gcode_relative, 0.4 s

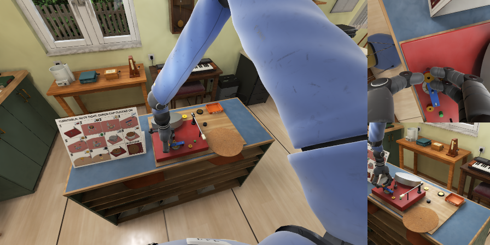R 659 20 950, 2 -4 -100, 99 -13 3, 11, tips 0 -21 158, 15 12 160, -15 13 161. Base. Head -7 46. Camera 139 -12 1680, 69 -8 -72, -12 -99 0

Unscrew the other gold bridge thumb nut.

G91 G1 X0.0 Y0.3 Z0.0 A0.0 B0.0 C0.0 S17.7
M100 (thumb) 0.0 -14.7 5.8
M100 (index) 0.0 15.1 7.0
M100 (middle) 0.0 13.9 6.0
